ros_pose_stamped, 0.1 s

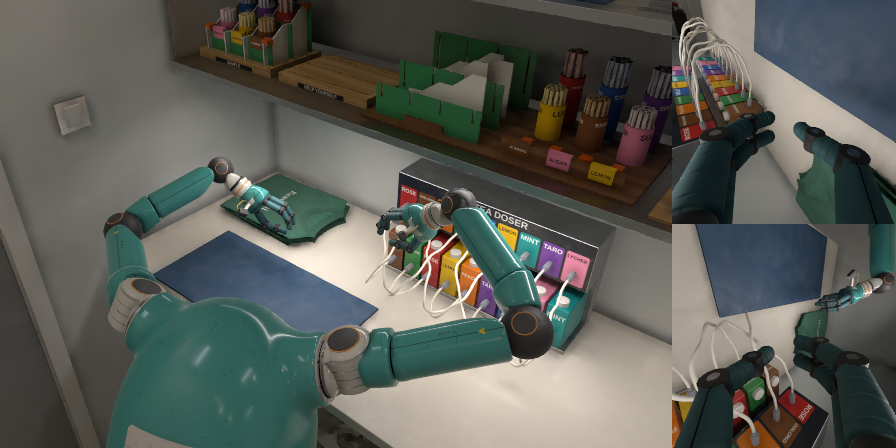R 467 -205 255, 31 68 -67, 19 65 74, 20, tips 0 -19 145, 12 18 146, -12 18 147. L 586 121 134, 5 -77 -64, 7 64 -77, 20, tips 0 19 145, 12 -18 146, -12 -18 146. Base. Camera -675 -486 1060, 78 28 -55, 34 -94 0
right_pose: {position: {x: 0.4668, y: -0.2051, z: 0.2551}, orientation: {x: 0.149, y: 0.901, z: 0.394, w: 0.105}}
right_gripper: {position: 0.0204}
right_thumb: {thumb_x: 0.0000, thumb_y: -0.0194, thumb_z: 0.1452}
right_index: {index_x: 0.0115, index_y: 0.0185, index_z: 0.1464}
right_middle: {middle_x: -0.0115, middle_y: 0.0179, middle_z: 0.1469}
left_pose: {position: {x: 0.5855, y: 0.1215, z: 0.1338}, orientation: {x: 0.020, y: 0.904, z: -0.425, w: 0.037}}
left_gripper: {position: 0.0197}
left_thumb: {thumb_x: 0.0000, thumb_y: 0.0191, thumb_z: 0.1454}
left_index: {index_x: 0.0115, index_y: -0.0179, index_z: 0.1464}
left_middle: {middle_x: -0.0115, middle_y: -0.0176, middle_z: 0.1462}
base: {forward: 0.0000, left: 0.0000, turn_left: 0.000}

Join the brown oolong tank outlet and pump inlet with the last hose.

finished: true
